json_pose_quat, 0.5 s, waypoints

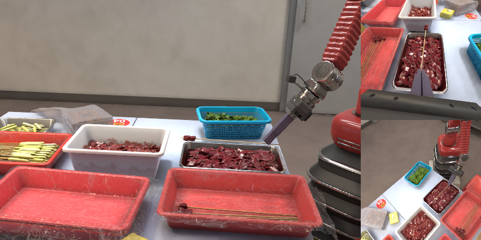R 605 -77 109, 50 -37 -78, -72 -69 -13, 2. Camera 1655 701 613, -62 -72 -33, -76 65 2
{"arm": {"position": [0.605, -0.077, 0.109], "rotation": [0.071, 0.860, -0.390, 0.321], "gripper": 0.002}}

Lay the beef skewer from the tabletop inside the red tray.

{"arm": {"position": [0.734, 0.071, 0.103], "rotation": [0.113, 0.869, -0.374, 0.303], "gripper": 0.000}}
